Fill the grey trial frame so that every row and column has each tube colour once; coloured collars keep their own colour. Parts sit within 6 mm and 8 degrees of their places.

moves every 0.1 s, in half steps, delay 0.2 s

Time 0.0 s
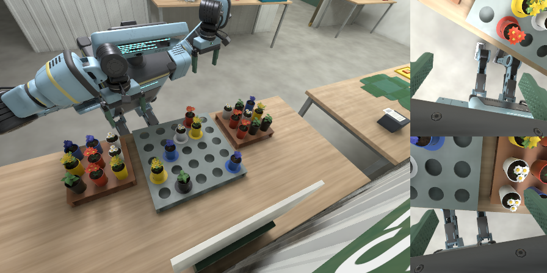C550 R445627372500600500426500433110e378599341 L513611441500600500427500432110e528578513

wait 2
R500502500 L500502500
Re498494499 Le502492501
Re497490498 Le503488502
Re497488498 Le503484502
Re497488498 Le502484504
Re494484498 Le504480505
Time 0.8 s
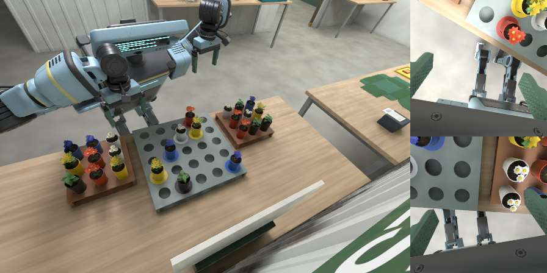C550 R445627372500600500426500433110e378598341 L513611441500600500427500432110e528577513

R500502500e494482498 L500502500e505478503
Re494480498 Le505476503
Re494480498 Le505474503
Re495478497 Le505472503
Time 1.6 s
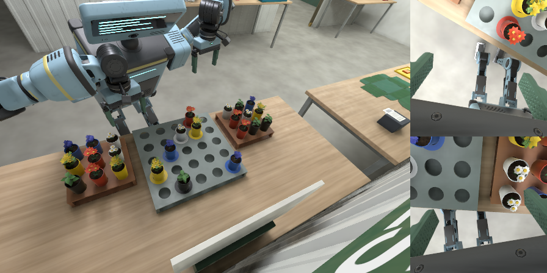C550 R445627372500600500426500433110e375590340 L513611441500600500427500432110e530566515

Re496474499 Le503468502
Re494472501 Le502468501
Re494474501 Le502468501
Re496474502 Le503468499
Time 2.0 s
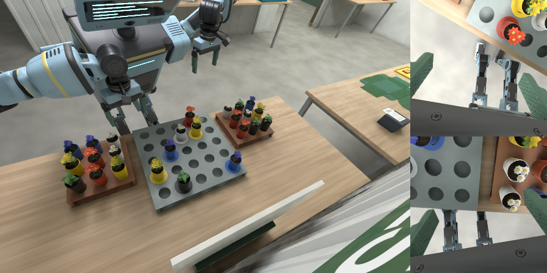C550 R445627372500600500426500433110e374584340 L513611440500600500427500432110e531559515

Re496472502 L500498500e501466498
R500498500e495474504 Le498468499
Re498480503 Le498476499
Re498484503 Le498482499
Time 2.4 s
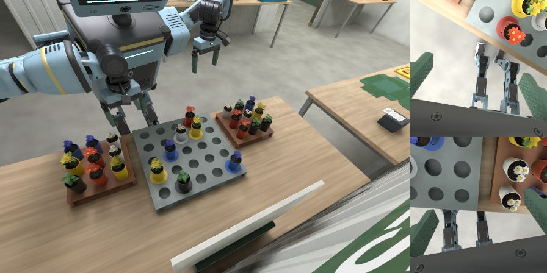C550 R445627372500600500426500433110e373578341 L513611441500600500427500432110e531552515

R500498500e498486503 L500496500e498484499
Re499490502 Le500488500
R500496500
R500498500
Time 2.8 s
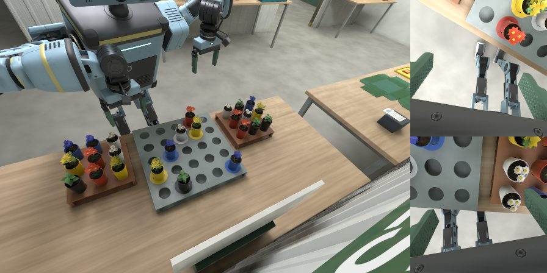C550 R445627372500600500426500433110e373574341 L513611441500600500427500432110e531547515

hold
hold
hold
hold
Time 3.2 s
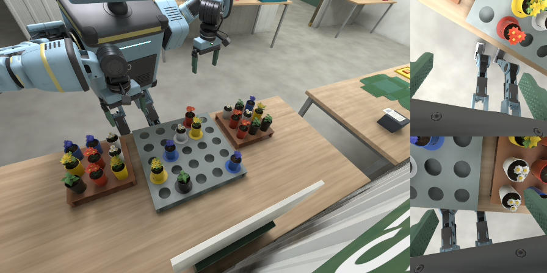C550 R445627372500600500426500433110e373574342 L513611441500600500427500432110e531547515

B501501499
B503505494
B505512486
B509519479
B512524473
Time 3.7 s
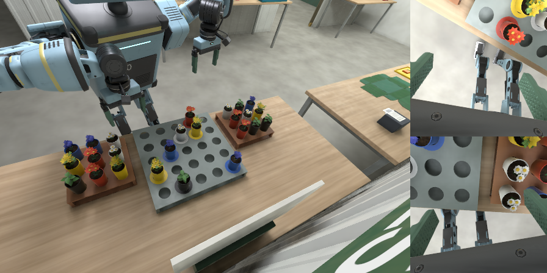C550 R444627372500600500425501434110e373574342 L513611440500600500426501432110e532547514

B514528468
B515531465
B517533463
B517533462
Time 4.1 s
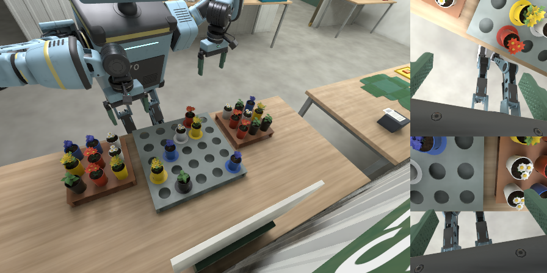C550 R447627373500600500420500440110e373574348 L521611435500600500421500438110e546547507

B516532463
B515530466
B514526469
B511521474
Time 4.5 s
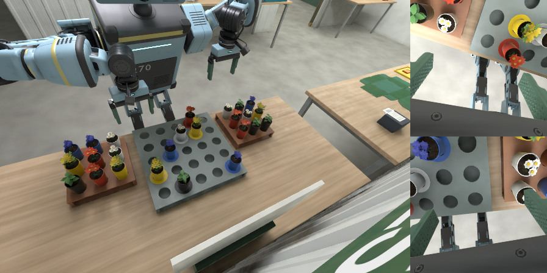C550 R451627373500600500414500449110e375574358 L532611426500600500415500448110e564547495

B508516481
B505511488
hold
hold
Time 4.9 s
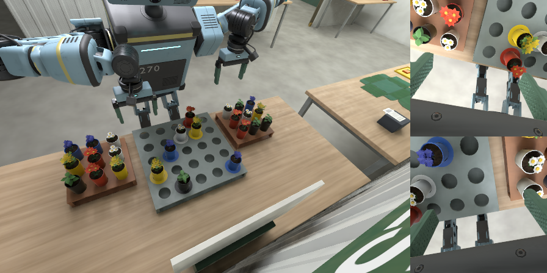C550 R454627373500600500410500457110e376574364 L539611419500600500411500455110e576547486

hold
hold
hold
hold
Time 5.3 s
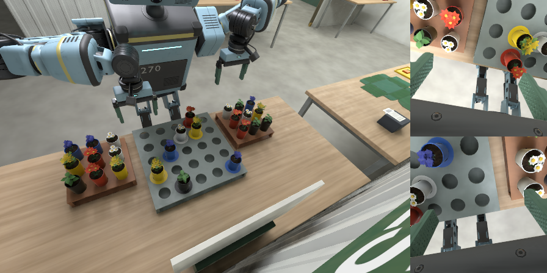C550 R454627373500600500410500457110e376574364 L539611419500600500410500456110e578547485

hold
hold
E502500
E514501
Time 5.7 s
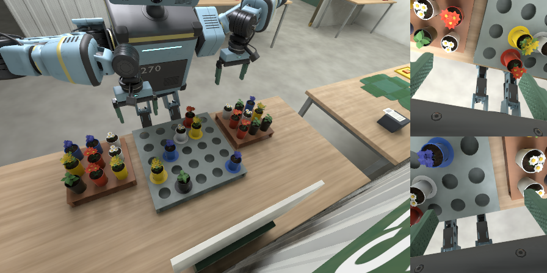C550 R454627373500600500410500457110e376574364 L539611419500600500410500456110e578547485

E531503
E541504
E533503
hold
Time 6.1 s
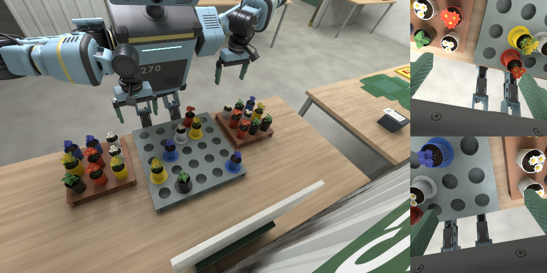C550 R454627373500600500410500457110e376574364 L539611419500600500410500456110e578547485

hold
hold
hold
hold
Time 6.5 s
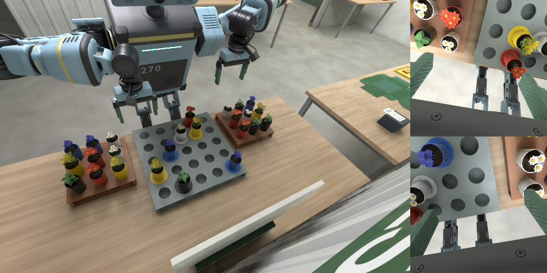C550 R454627373500600500410500457110e376574364 L539611419500600500410500456110e578547485

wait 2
L502500501
L507500503
L515498505499498497500
L524498510500496496500e499496520
L531498513500494496500e500496527
L539496517498492495500e504500533
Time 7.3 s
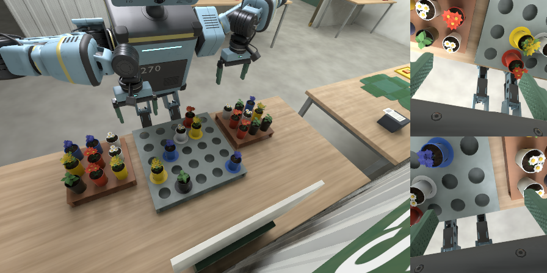C550 R454627373500600500410500457110e376574364 L541611419501600500411501455110e578547486

L543496521498492495500e505502540
L549500528498492495500e505504545
L553500532498492495500e506508552
L554500535498490495500e505510554
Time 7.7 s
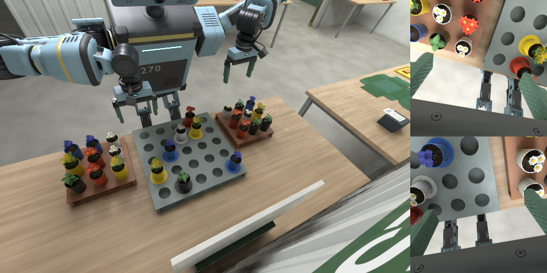C550 R454627373500600500410500457110e376574364 L549610423505600499413504451110e579547493

L554504540499490497500e506516556
L555506542499490497500e507520559
L551512547499492497500e507526559
L548516548500494500500e507532559
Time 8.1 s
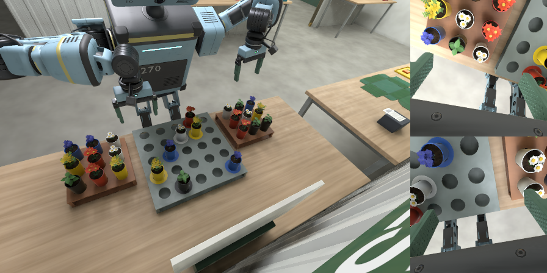C550 R454627373500600500410500457110e376574364 L561610431508600498417505444110e580550506

L542520547499494502500e506538556
L534526545499496502500e507544554
L527532544500498504500e508550548
L519538538499500506500e509556542
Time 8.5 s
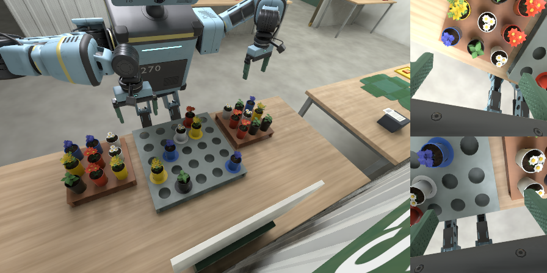C550 R454627373500600500410500457110e376574364 L571614442507600497420504440110e582557519

L511542532501504507500e510558534
L504544524500508509500e511562523
L495544515498510508500e512564517
L487546509501514507500e514564507
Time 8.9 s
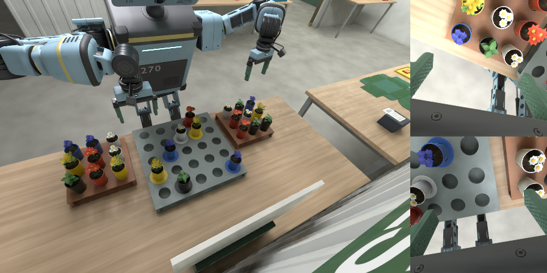C550 R454627373500600500410500457110e376574364 L576622450503600497420500440110e584570528

L481546502501516507500e515564496
L475544497499520506500e513562491
L471540491499522506500e514558485
L469536485499524506500
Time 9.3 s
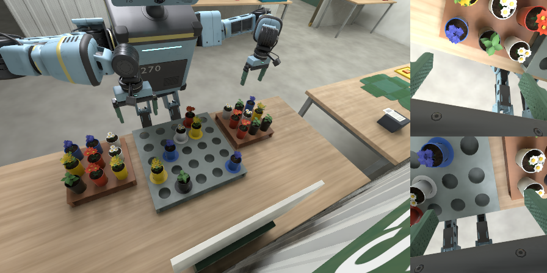C550 R454627373500600500410500457110e376574364 L573632452496600497414495449110e587584530

L467532482498526504500e516552468
L465528481499526502500e513544464
L466522479500526500500e513536460
L466520479499528497500e511530459
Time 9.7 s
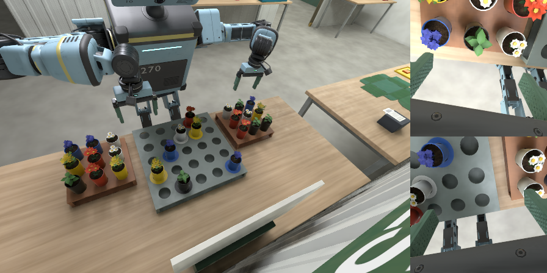C550 R454627373500600500410500457110e376574364 L566641449491600497407490466110e590597525

L468516480500526496500e510524456
L469512481500526496500e509516458
L473512482500524496500e508512461
L476508486500522496500e505508462
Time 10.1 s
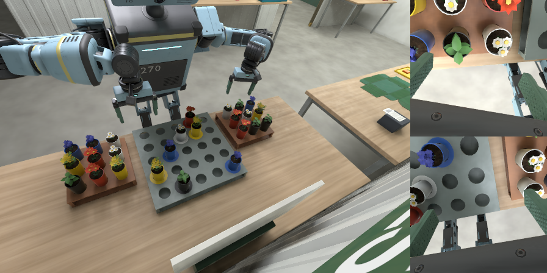C550 R454627373500600500410500457110e376573364 L559645445492600499401492486110e593603516

L479506488500520496500e505506467
L483504489500518496500e502502468
L485502490501514494500e505500471
L488502492500512496500e502498477
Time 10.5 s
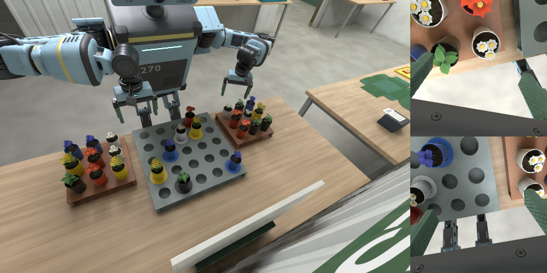C550 R454627373500600500410500457110e376573364 L553647441496600500400496503110e594605507

L492502494499510497500e501500485
L495500496499506497500e499500488
L496502498e499500493
hold
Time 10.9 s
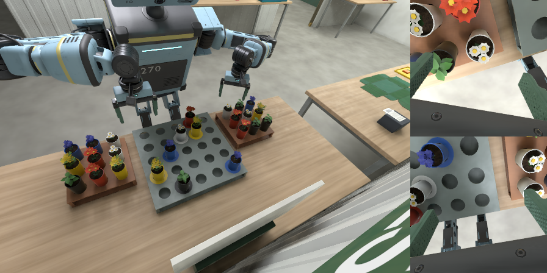C550 R454627373500600500410500457110e376574364 L551647440499600500401499513110e594605502

hold
hold
R483500481500510500460 L501510498500500500460
R462500459500518500460 L502520496501500498460
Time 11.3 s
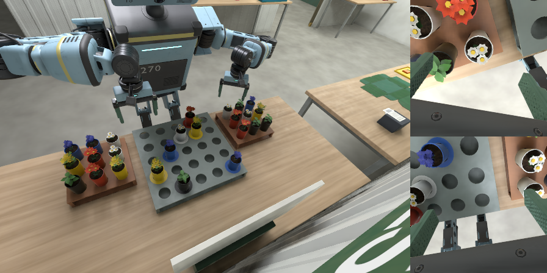C550 R454627373500600500410500457110e376573364 L550648439500600500401500514110e594605501

R447502445500522500460 L502516496501500498463
R440502440500522500473
R437504436500522500500
R437510434500522500500e451516519
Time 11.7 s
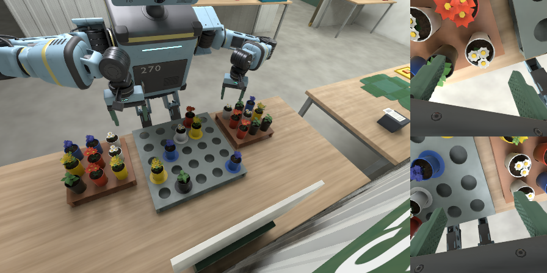C550 R447627365500600500405500468079e369576366 L550651439501600500401501514075e594607501

R437516432500522500500e457516519
R437520432500522500500e463516517
R437530436499522502500
R444540442499522502500
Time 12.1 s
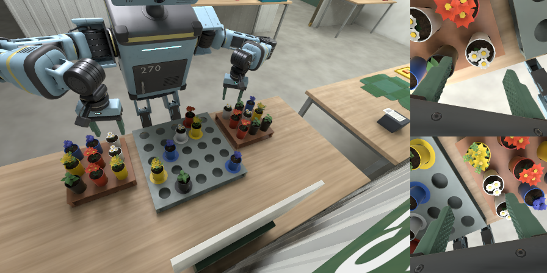C550 R433629350501600501401501484066e358580370 L551651439501600500401501514066e594607501

R453556450500522500500
R464566460500522500500
R476568475499522502500
R488558488497520501500
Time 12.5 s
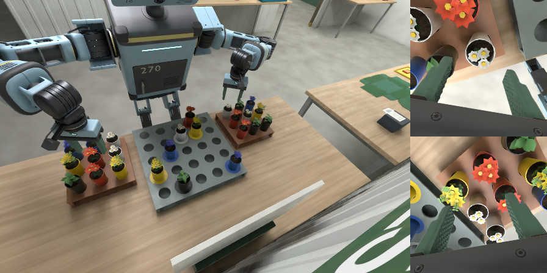C550 R421638337501600501400501501066e351585373 L551651439501600500401501514066e594607501

R495534496498512499500
hold
hold
R502498501500500500500
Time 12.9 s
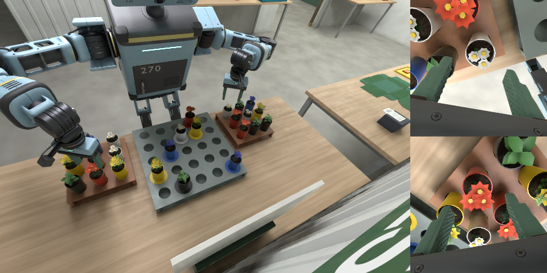C550 R417650334500600500401500515066e350590373 L551651439501600500401501514066e594607501

L500506500502500501496
R500500500 L497534501
L497564501499502502500
L497578501499502502496
